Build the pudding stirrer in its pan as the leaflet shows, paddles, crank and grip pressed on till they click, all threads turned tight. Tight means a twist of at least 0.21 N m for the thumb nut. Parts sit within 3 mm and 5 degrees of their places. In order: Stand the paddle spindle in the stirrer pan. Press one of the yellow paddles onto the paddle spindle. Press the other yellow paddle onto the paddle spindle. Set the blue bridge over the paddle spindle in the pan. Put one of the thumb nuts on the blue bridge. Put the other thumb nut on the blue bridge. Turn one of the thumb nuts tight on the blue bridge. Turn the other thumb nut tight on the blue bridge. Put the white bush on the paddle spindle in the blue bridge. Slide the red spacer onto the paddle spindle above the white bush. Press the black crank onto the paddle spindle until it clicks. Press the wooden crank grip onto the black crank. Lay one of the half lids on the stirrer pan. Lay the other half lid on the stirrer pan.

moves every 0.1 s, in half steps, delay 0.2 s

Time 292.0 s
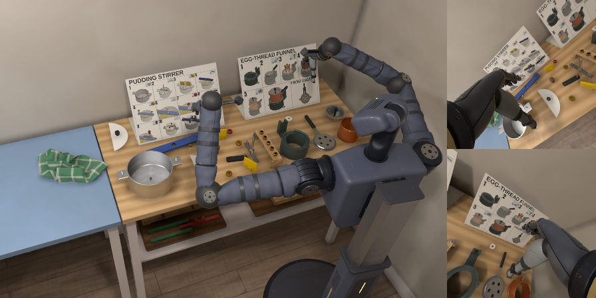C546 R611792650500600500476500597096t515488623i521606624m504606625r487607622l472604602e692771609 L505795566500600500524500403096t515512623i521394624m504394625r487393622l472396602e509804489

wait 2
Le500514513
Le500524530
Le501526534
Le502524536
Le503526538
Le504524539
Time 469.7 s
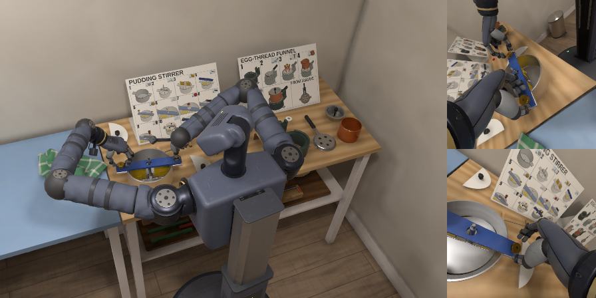C546 R475845571500600500475500597035t515522624i523572625m506572625r490540566l479539559e545774593 L420845557500600500407500462035t515478624i524428625m507428626r490460566l479461560e393783473

R500512500500464500500t500504500i500497500m500496500 L500510500503464500500t500496500i500504500m500505500
R500506500498482501500t500505500i500496500m500495500 L500506500501482502500t500495500i500505500
Rt500505500m500495500 L500502500500494500500i500505500m500506500
Rt500504500i500496500m500495500 Lt500496500i500505500m500506500
Rt500504500i500496500m500495500 Lt500501500i500505500m500506500
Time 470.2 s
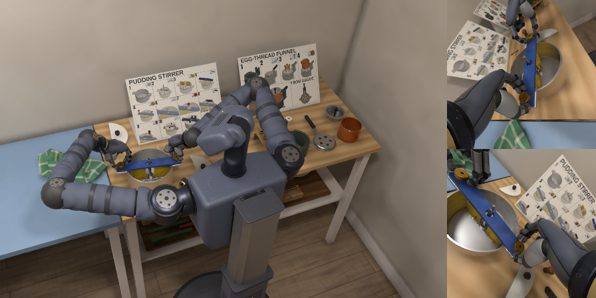C546 R475848571500600500442500582028t515525624i523569625m506568625r490540566l479539559e552775595 L420849558500600500427500432028t515475624i524432625m507432626r490460566l479461560e393783467

Rt500499500i500496500m500495500 Lt500502500i500505500m500506500
Ri500496500m500499500 Lt500497500i499502500m499502499
Ri500496500 Lt501488497i499504498m499505497r500500498l500500498
Rt501509498i500499499m500496498r500500499 Lt502481495i498508497m499508496r500500497
Rt501516496i499495498m500492497r500500497l500500498 Lt502480494i499509497m500509496l501500497
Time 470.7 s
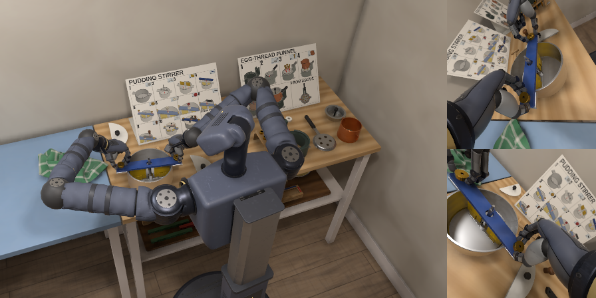C546 R475848571500600500443500582024t515525624i523564625m506564626r490540566l479539559e552775596 L420849558500600500427500432023t515475624i524436626m506437626r490460566l479461560e393783467

R500500500500502500500t501516496l501500497 L502500499500502500500i499511497m500509496r500500497
R500500500500514500500i499494498r500500497 L503500500500516500500r500500497l501499497
R500498500500530500500r500500497l501501497 L502500499500530500500
R500500500500536500500r500500497 L502500499500536500500m500508497r500500497l500500498
R500500500500534500500r500500497l500500498 L502498499500534500500l500500498
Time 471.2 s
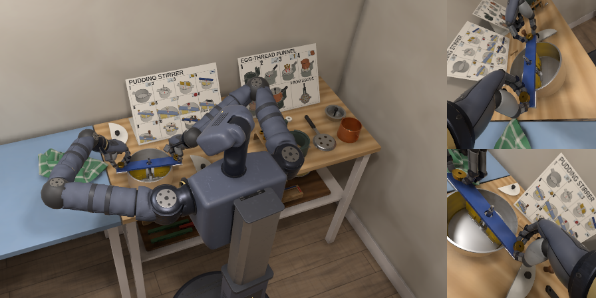C546 R475849571500600500449500586020t514528624i523563625m506563625r490540563l479539557e549776595 L420849558500600500421500438020t515472624i524437625m506439624r490460561l479460555e393784469

R501498502502520499500t505516496m499492497r500500497l500500498 L503498498500522500500t498482494i498511496r500499497l500500498
R503498500502508499500t506518495i499494499m499490496l500500498e491492494
Rt507520494i499493498r500501498l500501498 Ll500499498e501494504
R501500502500500500500r500501498l500501498
R501500502t508519495 Lt496482495m500507497r500499499
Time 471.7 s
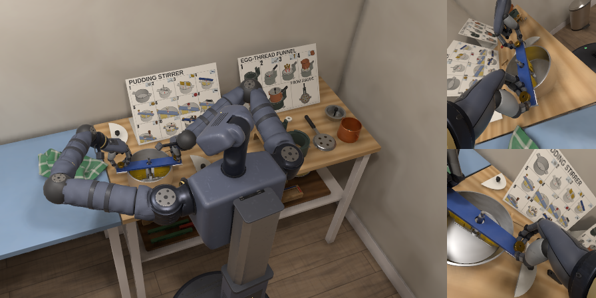C546 R475849571500600500468500595020t512528624i524563625m506563625r490540559l479540553e545776593 L420849558500600500411500455019t518472624i524436625m506439625r490459558l479460553e393784473

R501498502500502500500t508520494r500501499l500501499 L502500499500502500500
R501498502500510500500 L502500499500510500500
R500500500500520500500 L502500499498518501500t495482495r499499499l500499499
R500500500500524500500t509520494m500490496r499502499 L500500497498522501500
R501500502500522500500 L500500497500522500500
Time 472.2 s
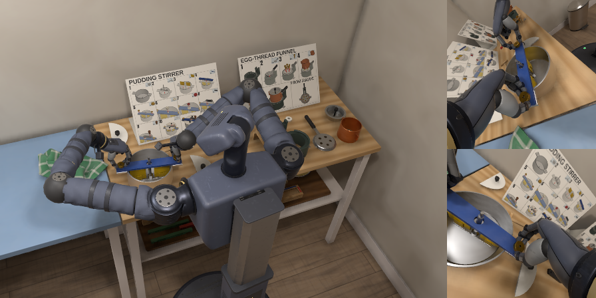C546 R475849571500600500472500596019t512528624i524562624m506563625r490541557l478541551e543776593 L420849558500600500409500459019t518472624i524436625m506439625r490458557l478459551e393784475

R500498500500514500500 L502500499500514500500
hold
Lt494481494i498510497m500505498r500499500
Rt510520494i498492498
L500500497499504498500
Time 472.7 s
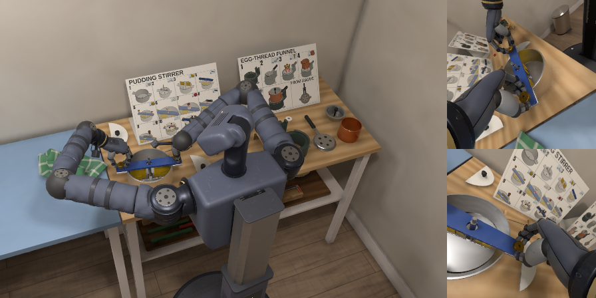C546 R475849571500600500485500599019t512528624i524563625m506561625r490543556l478542551e541777592 L420849558500600500405500470019t517472624i524437625m506440624r490457556l478458550e393785477

R497500500500510500500 L499500498499512498500
R497500500500520500500t511521493 L500500500500520500500
R496500498500522500500 L502500499500522500500t493482494
R496500498500520500500 L500500497500522500500
R497498500501514502500t513520494i498491497m500493497 L500500497500514500500e503494510
Lt501483495i499512497m500503499
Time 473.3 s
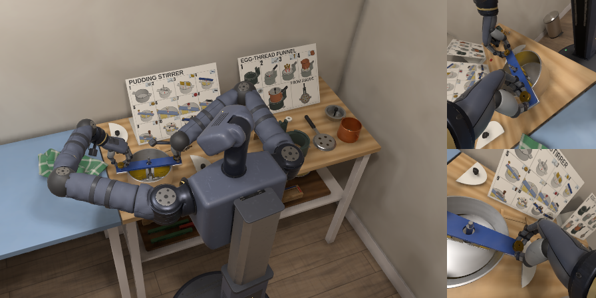C546 R475849571500600500497500600018t511529624i524563625m506561625r490543556l478542551e538778591 L420849558500600500401500484018t511471624i523436625m506441624r490457556l478458550e394785481

Lt506485496i499514496m500504500
hold
Rt511515496i498492498m499494498 Lt505488497i498510497m500503499
Rt504505499i499497499m500498499 Lt501495499i499503499m500500499
Rt500499500i500501500m500501500 Lt499500500i499499500m500498499
Rt500498500i500502500m500503500 Lt499502500i500497500m500497500
R498500497t501497500i500503500m500504500 Lt500503500i500496500m500496500
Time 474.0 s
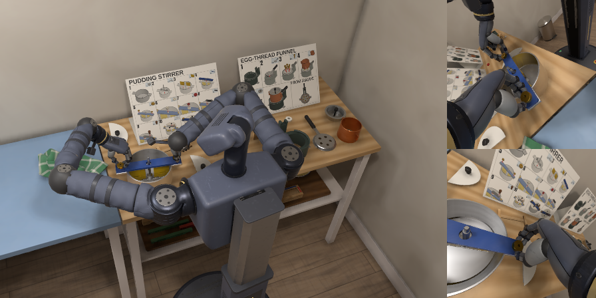C546 R475849571500600501501499600020t511528624i524565625m506561625r490543556l478542551e538779590 L420849558500600500401500488015t508469623i524437625m506443624r490457556l478458550e394785482

Rt501496500i500504500m500504500 Lt500504500i500496500m500495500
Rt502494500i500506500m500509500r500500503l501498502 Lt504507501i500494500m500488501r500502503l500502504
Rt502496500i500504500m500507500r500499504l501498505 Lt505505501r500501503l500501503
Rt503498500r500498507l500499504 Lt506504501r500502506l501502506
Rr500499504l500499503 Lr500501504l501501503
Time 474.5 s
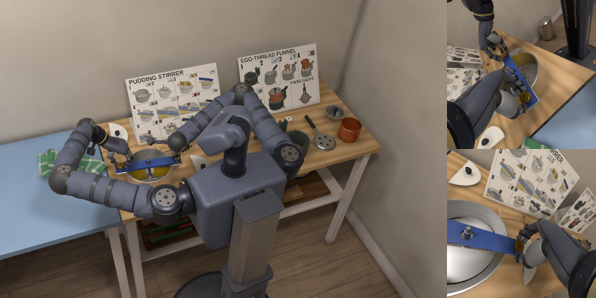C546 R475849571500600500502500600033t512522624i524571625m506569625r490542557l479540552e537779590 L420849557500600500401500488029t509475624i524430625m506433625r490458558l478459552e394785482

Rr500501503l500500502 Lt503501500l500500502
Rr500500502 Lr500500502l500500502
Rr500500502l500500502 Lr500500502
Lr500500502
Rr500500502l500500502 Lr500500502l501500502
Rr500499501
Rr500499501l501500501
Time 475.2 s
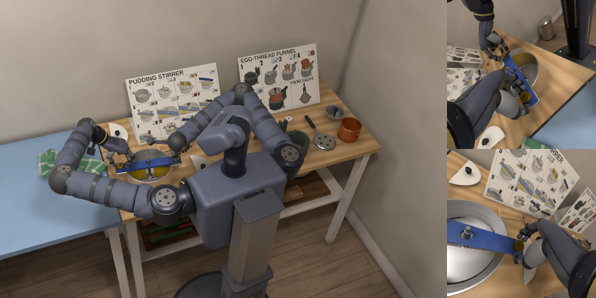C546 R475849571500600500502500600036t515521624i524572625m506572625r490541565l478539559e537779590 L420849557500600500401500488035t515478624i524428625m506428625r490459565l479461559e394785482

R500496500 L500496500r500501501
R502480503 L497480500500496500500
R507462510t500498500i500503500m500502500e518472504 L494464499500490500500
R521452529e538466511 L484466499500474500500
R537454550499498498500e563472521 L474474499500458500500
R551472569e582484526 L469482498500448500500
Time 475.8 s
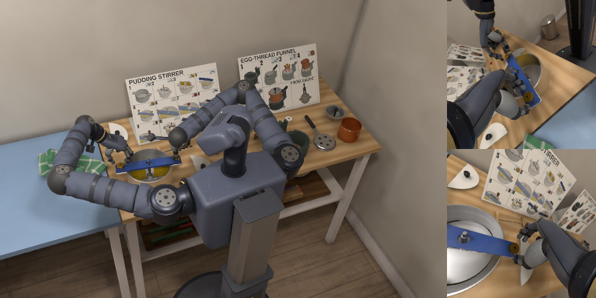C546 R477841574500600500502500600038t515520624i524574625m506573625r490540566l479539559e542774591 L418843558500600500403500478035t515478624i524428625m506428625r490460566l479460559e394783479

R558490581500496500500e595492527 L467486499500444500500
R560498585e597498523 L467488499500444500500
R564498582500498500500e596500516 L467488499500444500500
R565498581500498500500e597502510 L466488498500444500500
R566500578500496500500e595506504 L466488498500446500500
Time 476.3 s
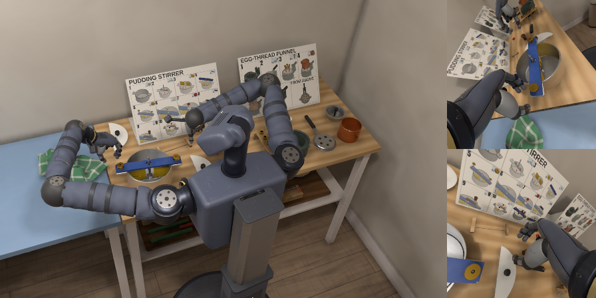C546 R493838595500600500499500600040t515520624i524575625m506574625r490540566l479539559e567772598 L409839557500600500427500432035t515478624i524428625m506428625r490460566l479460559e393782465

R567500577e594510500 L467486499501446502500
R570500578501498502500e590512493 L466486501501444502500
R573500575501498502500e588510487 L464486499500444500500
R575498571500498500500e584510482 L466488498500444500500
R577498570502496499500e579512479 L467488499500444500500
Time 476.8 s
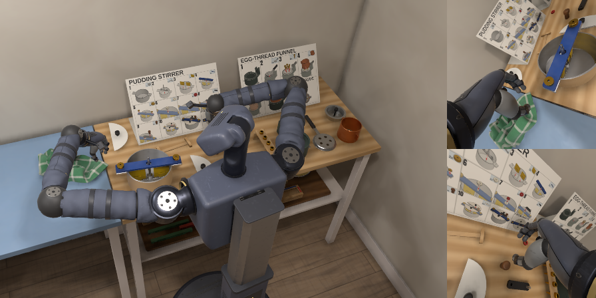C546 R512838617499600499496501600040t515520624i524575625m506574625r490540566l479539559e593774597 L399835557500600500472500404035t515478624i524428625m506428625r490460566l479460559e394781456

R577500567e575516477 L467488499500444500500
R580500565500498500500e573516474 L466486498500444500500
R582500564500498500500e566514471 L466488498498444501500
R585498561500496500500e563516468 L467488499498444501500e499500508
R587498557e562520466 L466488501500444500500
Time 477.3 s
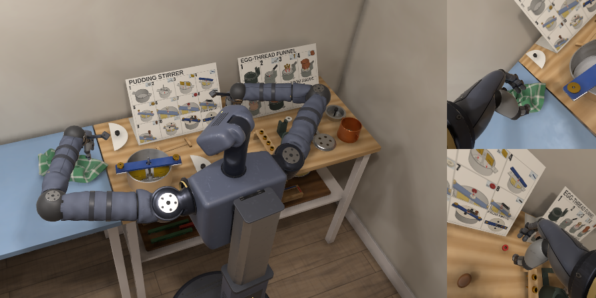C546 R534837636500600500493500600040t514520624i524575625m506574625r490540566l479539559e614778590 L389832557500600500525500403035t515478624i524428625m506428625r490460566l479460559e394779453

R588500554501498502500e557518465 L464488499500444500500
R590500550503496500500e549514466 L466486501500444500500
R592498546 L468486501500446500500
R592500544500498500500 L472488499500452500500
R595500541500496500500 L479492498498462501500
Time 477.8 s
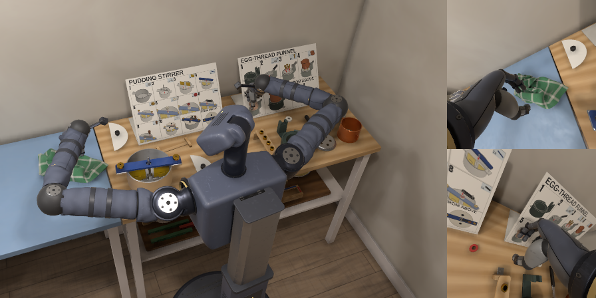C546 R559837650500600500490500599040t515520624i524575625m506574625r490540566l479539559e629783580 L380828557500600500571500430035t515478624i524428625m506428625r490460566l479460559e394776458

R597498537 L484496499498474501500
R597498533500498500500 L493498500500488500500
R599502529500496500500
R596512526
R592528524500498500500
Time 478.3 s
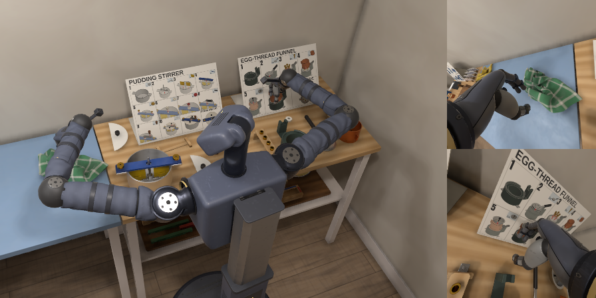C546 R586837660500600500487500599040t515520624i524575625m506574625r490540566l479539559e638787571 L376827557500600500584500446035t515478624i524428625m506428625r490460566l479460559e394775462

R574554520500498500500 L500500500
R552580513
R526590505
R508588501502500499500e491504512 Le500502500
R500570500
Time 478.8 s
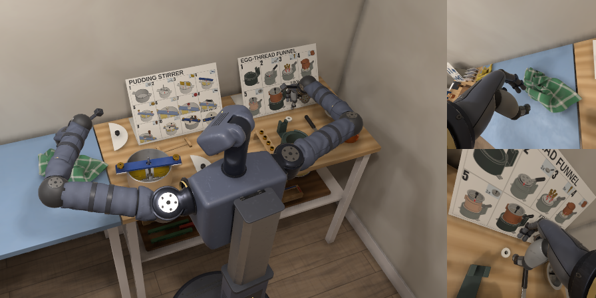C546 R604854665499600499485501599040t514520624i524575625m506574625r490540566l479539559e640791569 L376827557500600500584500446035t515478624i524428625m506428625r490460566l479460559e394775462

R498544501
R499524498
hold
hold
hold
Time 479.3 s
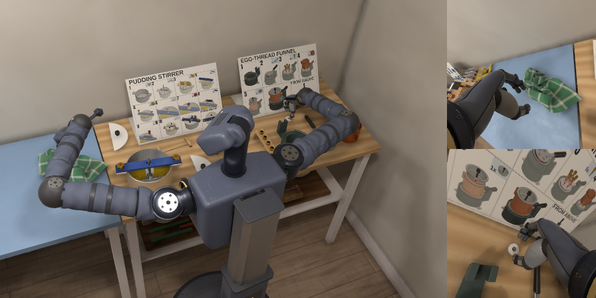C546 R604865665500600500485500599040t514520624i524575625m506574625r490540566l479539559e638791571 L376827557500600500584500446035t515478624i524428625m506428625r490460566l479460559e394775462

hold
R503516500
R503530500
R503534500
R502532499
R500518500
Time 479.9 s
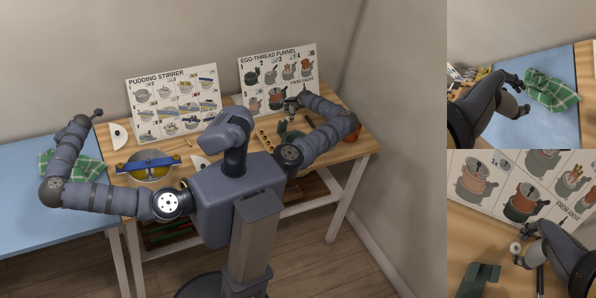C546 R604870665500600500485500599040t514520624i524575625m506574625r490540566l479539559e637792572 L376827557500600500584500446035t515478624i524428625m506428625r490460566l479460559e394775462

R500504500
hold
Rt501504500i500496500m500496500
Rt500505500i500495500
Ri500495500m500496500
Rt500503500i500495500m500496500
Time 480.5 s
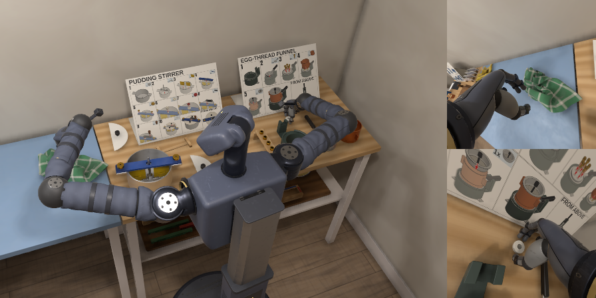C546 R604873665500600500485500599036t515521624i524573625m506572625r490540566l479539559e637793573 L376827557500600500584500446035t515478624i524428625m506428625r490460566l479460559e394775462

Rt500503500i500495500m500496500
Ri500495500m500496500
Rt500503500i500495500m500496500
Rt500498500i499500500m500495500
Rm500495500
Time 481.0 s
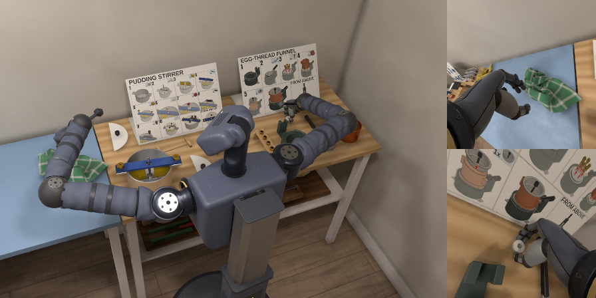C546 R604873665500600500485500599026t515525624i524566626m506566625r490540566l479539559e637793573 L376827557500600500584500446035t515478624i524428625m506428625r490460566l479460559e394775462

Rt501504499i499497499m500500499
Rt501511498i500494499m500500499r500500498l500500498
Rt501509499i500495499m500501499r500500497
Rm500499499l501500497
Ri499495499m500498499r500500497
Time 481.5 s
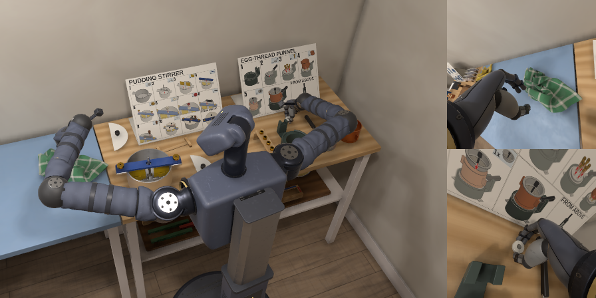C546 R604873665500600500485500599024t515525624i524565626m506565625r490540565l479539558e637793573 L376827557500600500584500446035t515478624i524428625m506428625r490460566l479460559e394775462

Rr500500497l501501498
Rl500500498
Rt501507499r500500497l500500498
R500498500l500500498
R500482500t501508498i499494498r500501497l500501498
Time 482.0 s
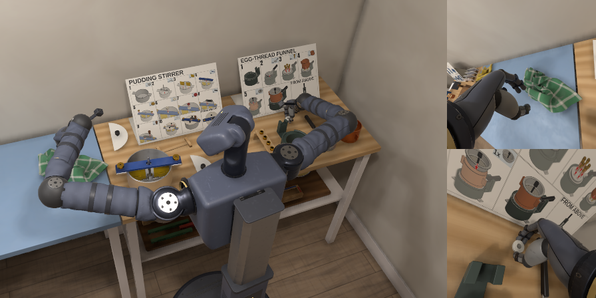C546 R604873665500600500485500599024t515526624i524565626m506565624r490540560l479540554e637793573 L376827557500600500584500446035t515478624i524428625m506428625r490460566l479460559e394775462

R500458500m500498500l500501498
R499430498
R499408498r500501499l500501499
R496398498500498500500r500501499l500501499
R486398495t501509498i499493498m500497499
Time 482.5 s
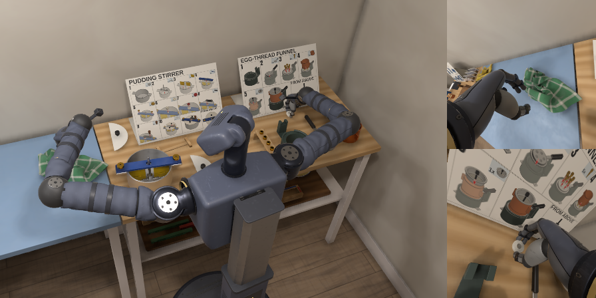C546 R604858665500600500485500599024t515526624i524565625m506564625r490541557l478541552e640791569 L376827557500600500584500446035t515478624i524428625m506428625r490460566l479460559e394775462

R462410489500494500500r500501499
R437428479500488500500
R417456472499484498500r499501499e488484511
R405478469499484498500e485480516
R401492467498484501500e483486520
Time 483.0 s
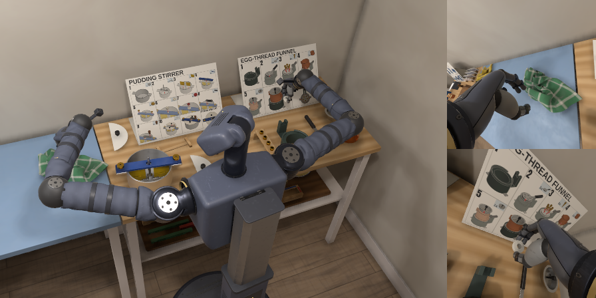C546 R591837660500600501477500597024t515526624i524565625m506564625r490542556l478542551e640788569 L376827557500600500584500446035t515478624i524428625m506428625r490460566l479460559e394775462

R399500465498482501500
R400500462500482500500
R400500460500482500500
R402500458498482501500
R405500456498482501500e470486527
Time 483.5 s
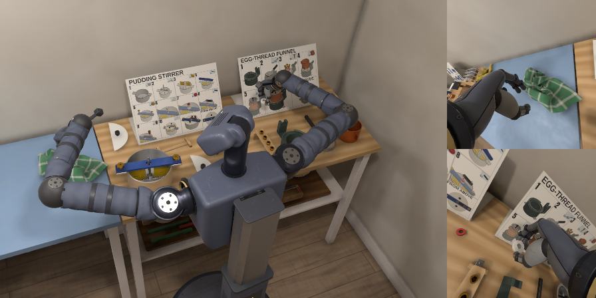C546 R563836650501600500461500592024t515526624i524565625m506564625r489543556l478542551e634785575 L376827557500600500584500446035t515478624i524428625m506428625r490460566l479460559e394775462

R405500453500482500500e464480529
R405498453500482500500e458480531
R406498450498482501500
R406498448500484503500
R408500446501484502500
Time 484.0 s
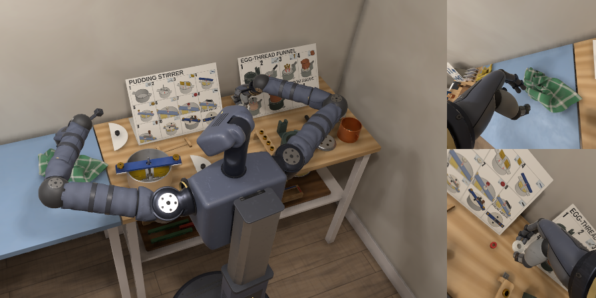C546 R537836638500600500446501584024t515526624i524565625m506564625r489543556l478542551e623780584 L376827556500600500584500446035t515478624i524428625m506428625r490460566l479460559e394775462

R409500445500482500500e444482532
R411500444500482500500e440480530
R413500443500482500500e436484528
R415500439498484501500e436490525
R415498436498484501500e429488522
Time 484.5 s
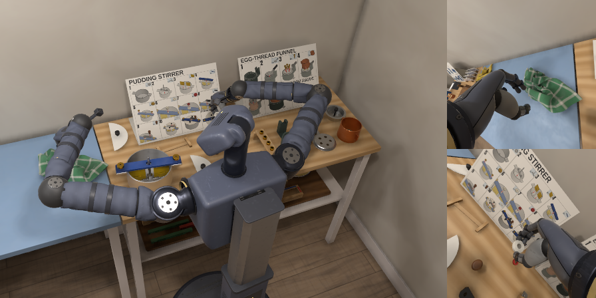C546 R511836622501600500433500574024t515526624i524565625m506564625r489543556l478542551e607776592 L376827557500600500584500446035t515478624i524428625m506428625r490460566l479460559e394775462

R417498435500482500500e427488519
R417498435501482502500e425490516
R418500434501484502500e422492513
R420500432500484500500e420492510
R422498428498484501500e419494505
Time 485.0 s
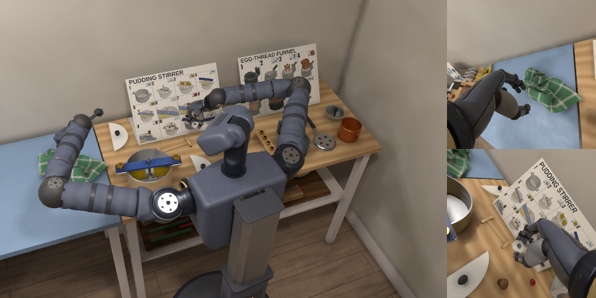C546 R488835604500600500422500562024t515526624i524565625m506564625r489543556l478542551e587773597 L376827557500600500584500446035t515478624i524428625m506428625r490460566l479460559e394775462

R424498427498484501500e417492499
R425500426500484500500
R425498426500484500500
R427500425500484500500
R428500424501484502500e416498480
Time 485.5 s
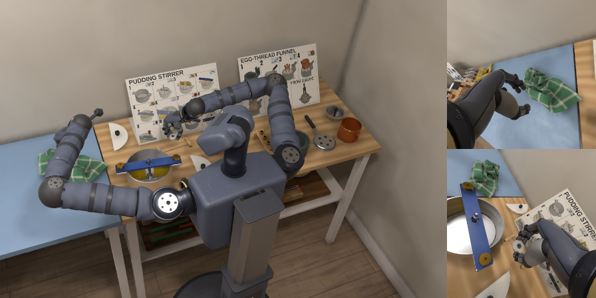C546 R466835584501600500413501549024t515526624i524565625m506564625r489543556l478542551e563772597 L376827557500600500584500446035t515478624i524428625m506428625r490460566l479460559e394775462

R431498427501484502500e421496477
R437500432498486501500t502510498m500498499e427502475
R455508449498490501500
R474516472
R490512490501498502500
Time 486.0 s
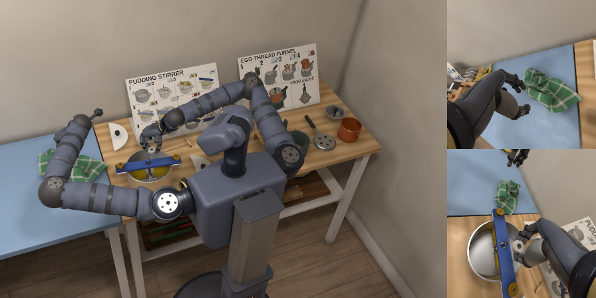C546 R448836565501600500407501537024t515526624i524565625m506564625r489543556l478542551e543772591 L376827556500600500584500446035t515478624i524428625m506428625r490460566l479460559e394775462

hold
hold
hold
R500510500
R502520499
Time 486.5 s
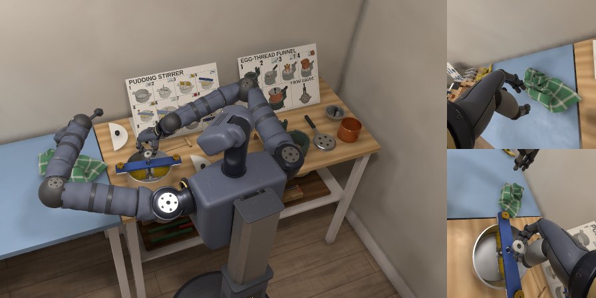C546 R447838564500600500407500537024t515526624i524565625m506564625r489543556l478542551e541773591 L376827557500600500584500446035t515478624i524428625m506428625r490460566l479460559e394775462

R502524499
R500522500
R500516500
R500510500
hold
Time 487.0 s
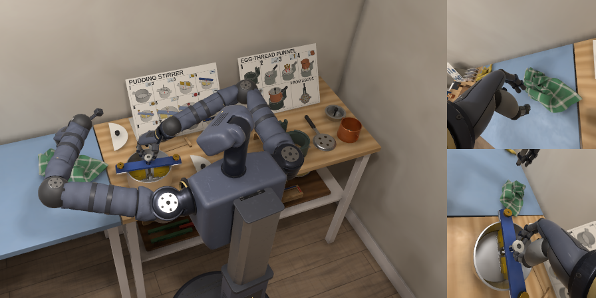C546 R447843564500600500407500537024t515526624i524565625m506564625r489543556l478542551e540776591 L376827557500600500584500446035t515478624i524428625m506428625r490460566l479460559e394775462

hold
hold
R500510500
R500520500
R500520500
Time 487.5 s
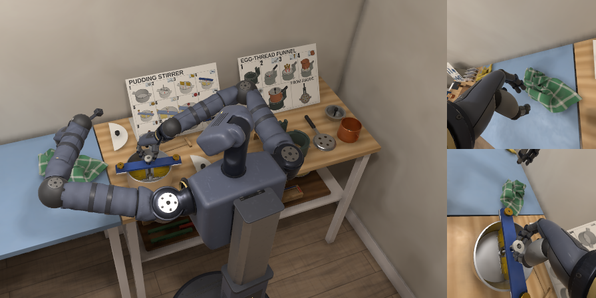C546 R447845564500600500407500537024t515526624i524565625m506564625r489543556l478542551e540777591 L376827556500600500584500446035t515478624i524428625m506428625r490460566l479460559e394775462

R500514500
R500512500
R500510500
hold
hold
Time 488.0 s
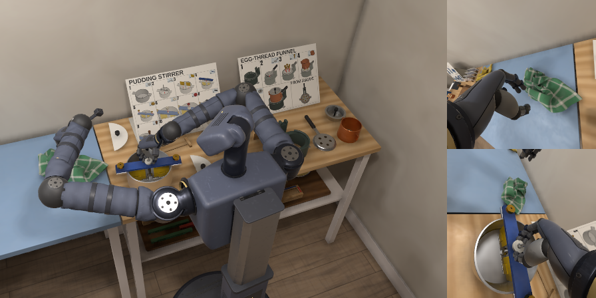C546 R447848564500600500407500536024t515526624i524565625m506564625r489543556l478542551e540780592 L376827556500600500584500446035t515478624i524428625m506428625r490460566l479460559e394775462

hold
R500502500
R500500500e499492498
R499502498
R499506498
R500506500
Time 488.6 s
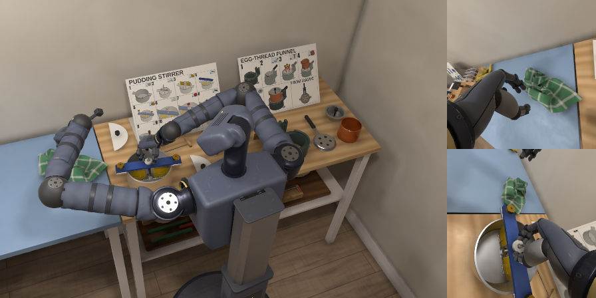C546 R447848564500600500407500536024t515526624i524565625m506564625r489543556l478542551e539779591 L376827557500600500584500446035t515478624i524428625m506428625r490460566l479460559e394775462

hold
hold
R500502500
R500498500
R500502500
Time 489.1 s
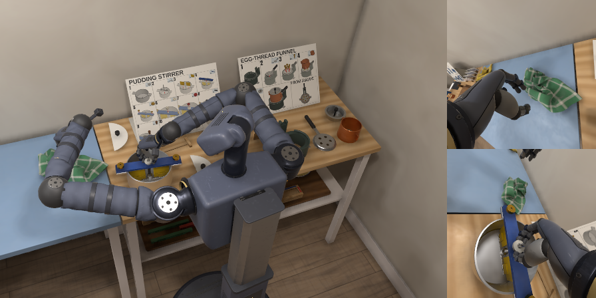C546 R447848564500600500407500536024t515526624i524565625m506564625r489543556l478542551e539779591 L376827556500600500584500446035t515478624i524428625m506428625r490460566l479460559e394775462

R499506498
hold
R499500498
R500498500
R503498500
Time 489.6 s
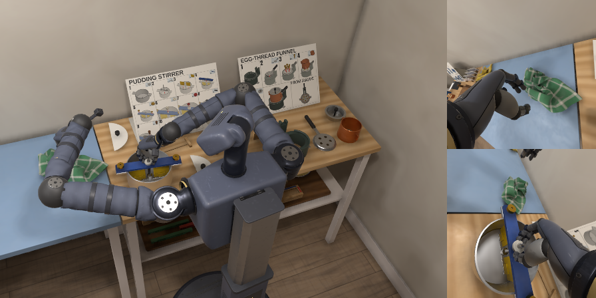C546 R447849564500600500407500536024t515526624i524565625m506564625r489543556l478542551e539779591 L376827557500600500584500446035t515478624i524428625m506428625r490460566l479460559e394775462

R500500500
R497500502
R499500498
R502500496
R502500499
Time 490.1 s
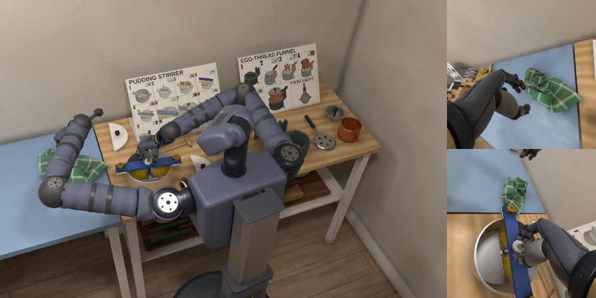C546 R447849564500600500407500537024t515526624i524565625m506564625r489543556l478542551e539780591 L376827557500600500584500446035t515478624i524428625m506428625r490460566l479460559e394775462

R500500503
Rt503510498i498492498m500499500
R500502500
R500502497
hold
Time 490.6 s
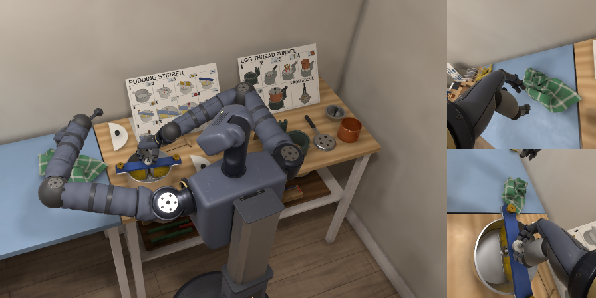C546 R447849564500600500407500536024t516526624i523565625m506564625r489543556l478542551e539780591 L376827557500600500584500446035t515478624i524428625m506428625r490460566l479460559e394775462

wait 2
R500502500
R500504500t501507499i500494499
R500504500t500503500i500498500m500499500
Rt500499500i500501500m500501500
Rt500498500i500503500m500503500
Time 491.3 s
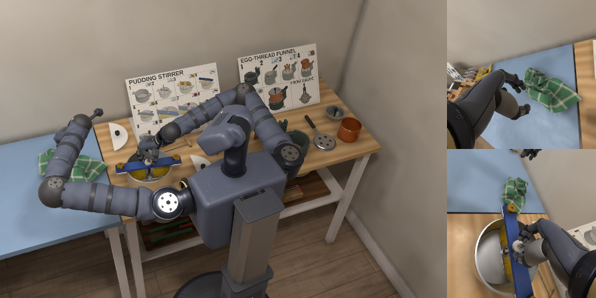C546 R447849564500600500407500536024t516525624i523565626m506564625r489543556l478542551e539780591 L376827557500600500584500446035t515478624i524428625m506428625r490460566l479460559e394775462

Rt500497500i500504500m500504500
Rt501496500i500505500m500505500
Rt500494500i500508500m500506500r500500503l501498502
Ri500508500r500499504l501497503
Rt500495500r500498507l500499504
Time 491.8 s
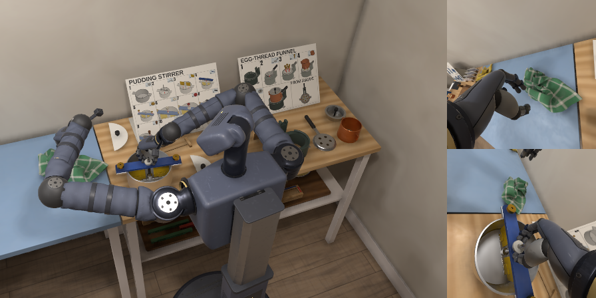C546 R447849564500600500407500536031t515523624i523568625m506569625r489543556l478542551e539780591 L376827556500600500584500446035t515478624i524428625m506428625r490460566l479460559e394775462

Ri501504500r500499504l500499503
Ri501503500r500501504
Rt499500500r500499504l501500505
Rt500506500i500498500m500498500r500499503l501500503
Rt500511499i499495500m500496499r500499499l501501500
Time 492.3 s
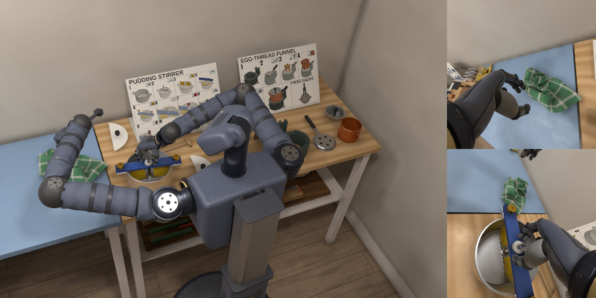C546 R447849564500600500407500536041t515518624i524575625m506573625r490542563l478539556e539780591 L376827556500600500584500446035t515478624i524428625m506428625r490460566l479460559e394775462

Rt501512499m500496499r500500497
R501500502i500495499l501500497
R501482502t500504499i500497500m500498500r500500497l501500498
R505460506t500502499l500500498
R524444522500502500500t499500500m500500501r500500499l500501500e532462506
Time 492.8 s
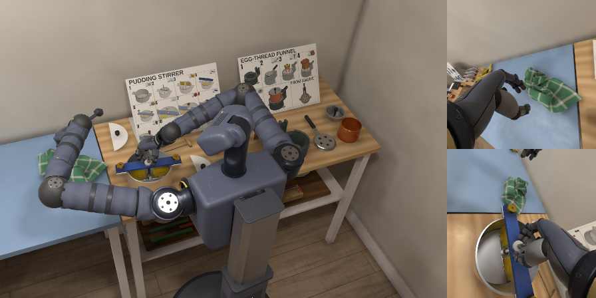C546 R447849564500600500407500536027t516527624i523570625m506569624r490540563l479539556e540779591 L376827556500600500584500446035t515478624i524428625m506428625r490460566l479460559e394775462

R543442538t500495501i500502500m500502501r500500502l500500502e559460516
R563468555500502500500t500494501m500504500r500500504l500500503e577480523
R574500567500504500500t500495501m500503500r500500504e586498526
R578520572499506498500r500500502l500500502e591512525
R578526572r500500501e589516519
